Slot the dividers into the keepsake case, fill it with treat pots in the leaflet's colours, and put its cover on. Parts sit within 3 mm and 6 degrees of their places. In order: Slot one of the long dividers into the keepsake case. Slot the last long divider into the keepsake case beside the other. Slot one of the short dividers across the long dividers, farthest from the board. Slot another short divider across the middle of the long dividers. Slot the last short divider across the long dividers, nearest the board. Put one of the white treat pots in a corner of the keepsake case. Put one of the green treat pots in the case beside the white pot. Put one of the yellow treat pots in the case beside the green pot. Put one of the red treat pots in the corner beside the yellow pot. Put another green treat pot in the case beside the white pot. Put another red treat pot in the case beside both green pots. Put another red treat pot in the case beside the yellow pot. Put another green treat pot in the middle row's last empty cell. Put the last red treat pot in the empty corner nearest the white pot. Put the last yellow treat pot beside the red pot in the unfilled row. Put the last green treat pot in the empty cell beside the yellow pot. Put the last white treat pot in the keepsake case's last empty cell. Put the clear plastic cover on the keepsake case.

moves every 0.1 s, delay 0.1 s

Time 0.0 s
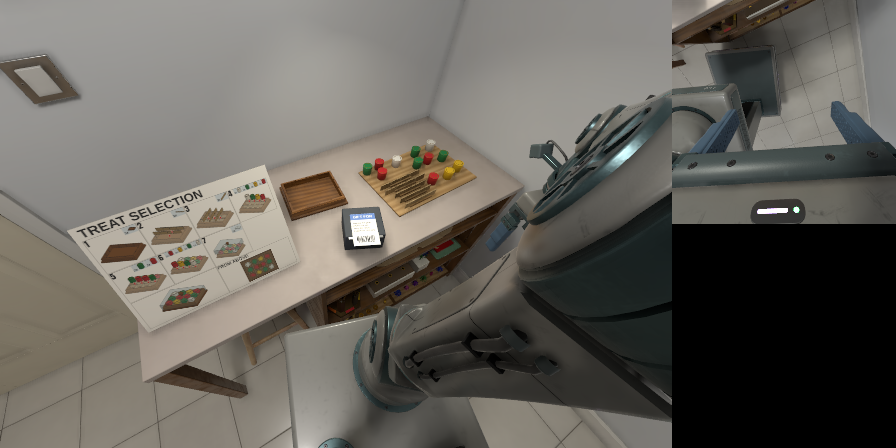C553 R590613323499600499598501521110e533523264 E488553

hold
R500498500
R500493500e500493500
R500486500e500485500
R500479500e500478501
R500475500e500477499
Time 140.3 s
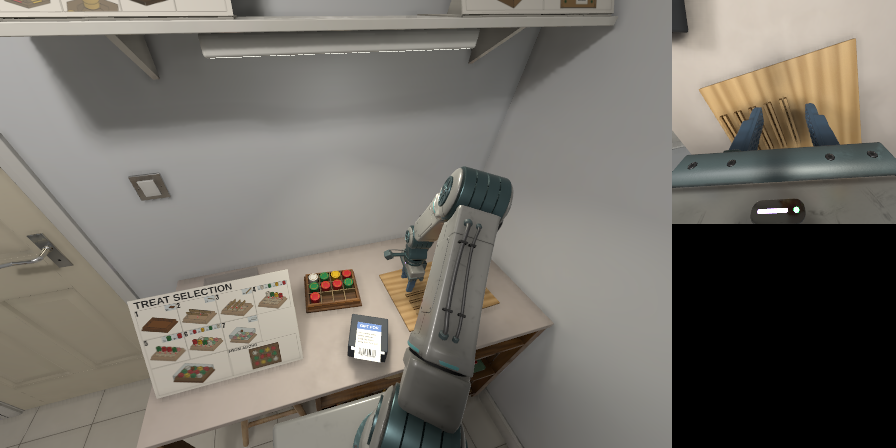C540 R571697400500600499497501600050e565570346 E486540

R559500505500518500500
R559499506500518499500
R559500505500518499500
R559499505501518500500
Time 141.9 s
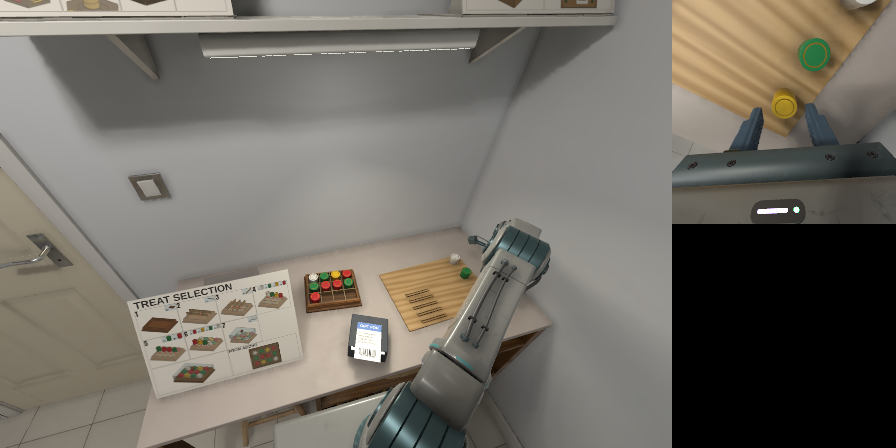C540 R637700406500600500560500580050e591600344 E486540

R503510498
R503516497
R502518499
R501516499
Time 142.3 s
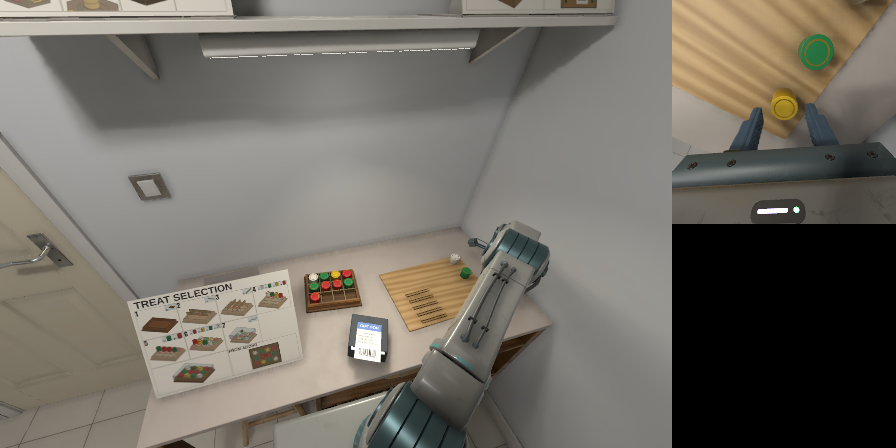C540 R638703405500600500560500580050e591602344 E486540

R500512500
R500506500
hold
hold
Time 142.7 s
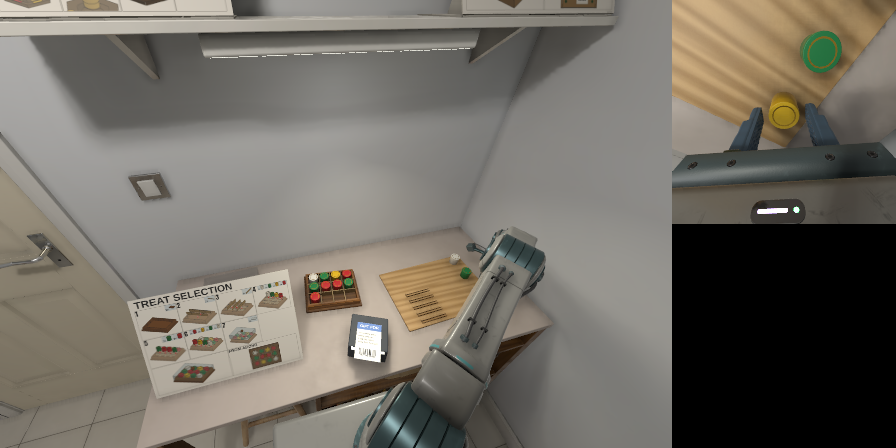C540 R638709405500600500560500580050e592607345 E486540

R500499500
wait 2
R500500500500500500460
R500500500500500500460
R500500500500500500460
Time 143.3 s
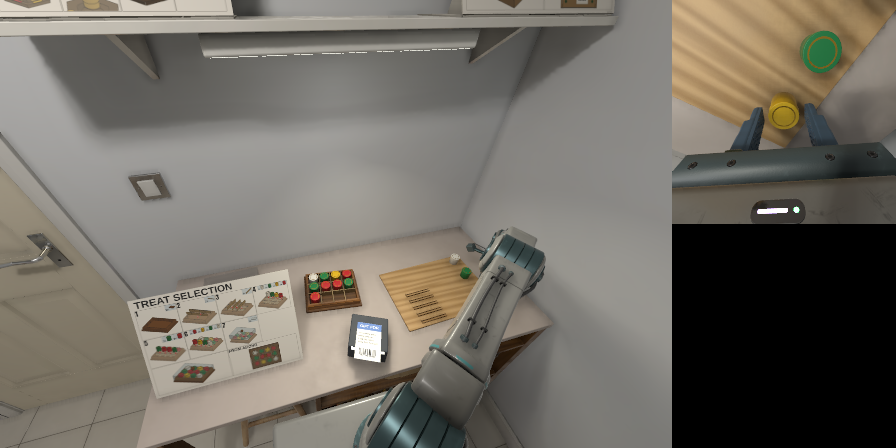C540 R639708405500600500560500580035e592606345 E486540

R500500500500500500490
R500499500500500500490
R500492500500500500490
R500484500
R498473500
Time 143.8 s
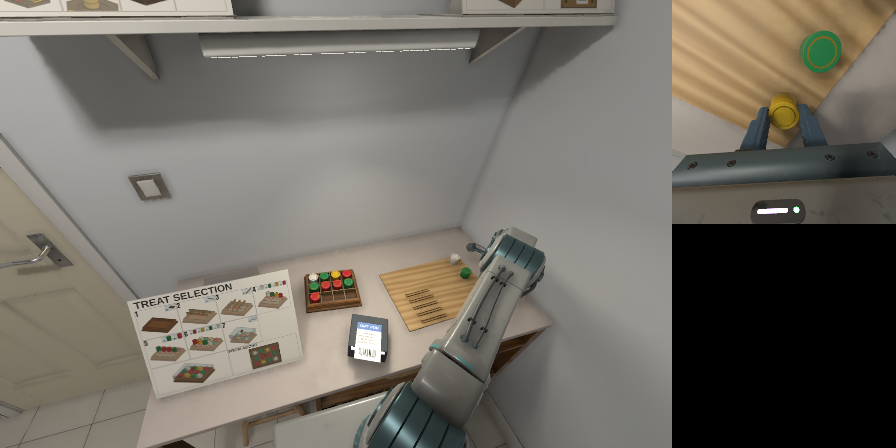C540 R639708405500600500560500580034e592606345 E486540

R494468499
R482470498
R468478497500500500500
R454487497
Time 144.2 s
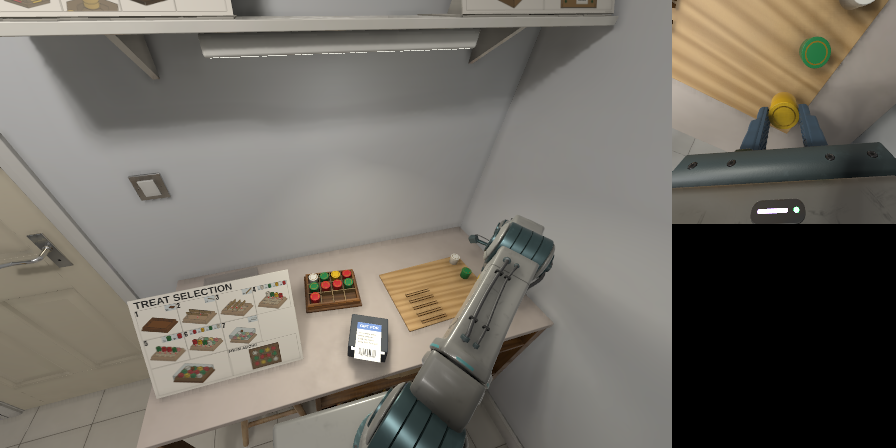C540 R634695405500600500560500580034e588591343 E486540

R446493496
R442498495
R442499495
R442500496
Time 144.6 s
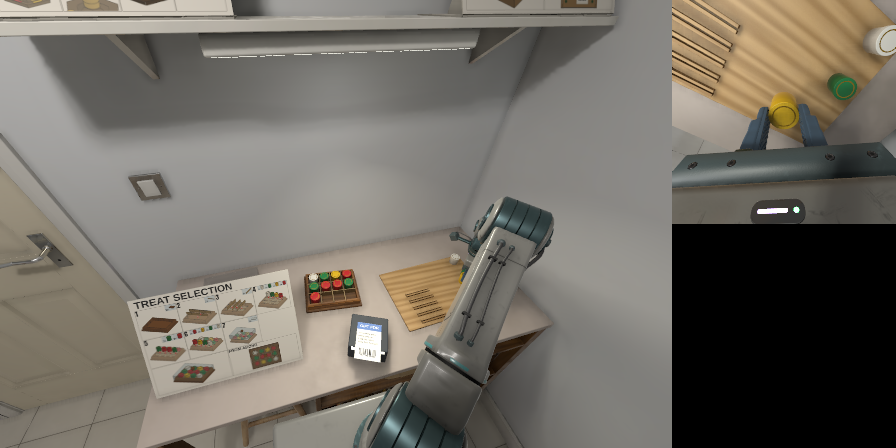C540 R616693403500600500560500580034e580580344 E486540

R442500496
R442500495
R442499495
R443500495
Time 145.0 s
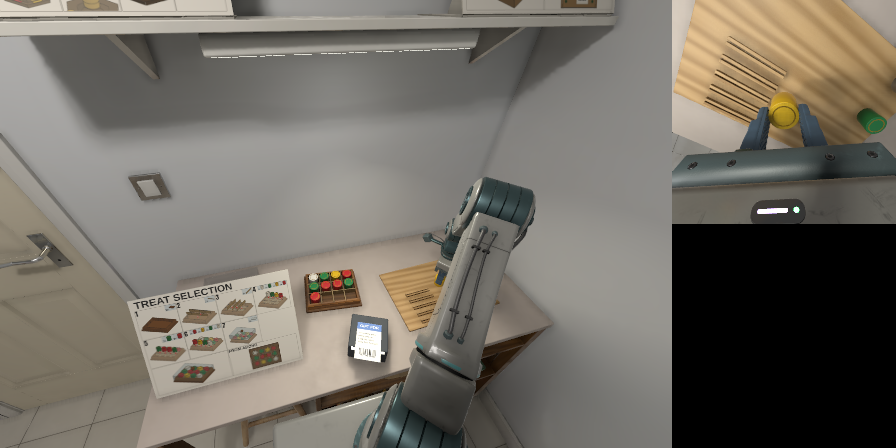C540 R589693401500600500560500580034e566569346 E486540

R443500496
R443500496
R442500496
R442500495500500501500
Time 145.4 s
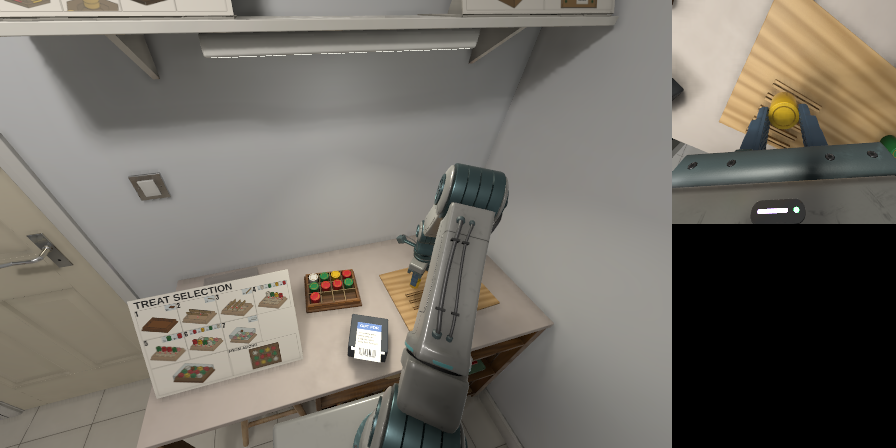C540 R569693400500600500560500580034e556565347 E486540

R442500495
R442499496
R442500496
R442500495
